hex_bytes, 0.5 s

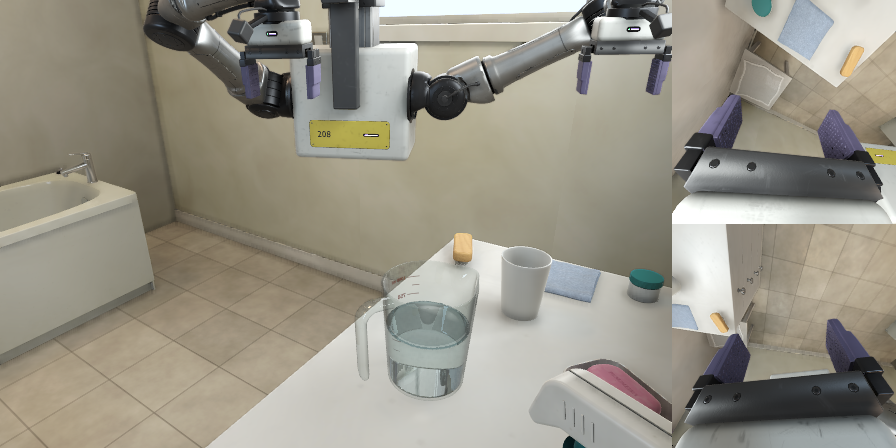R -91 115 816, 0 100 0, -97 0 25, 94. L 456 128 820, 0 100 0, -97 0 25, 94. Camera 461, -1 40 92, 100 3 0

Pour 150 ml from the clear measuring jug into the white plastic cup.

7F990280080080087F0009028C080080080087F000
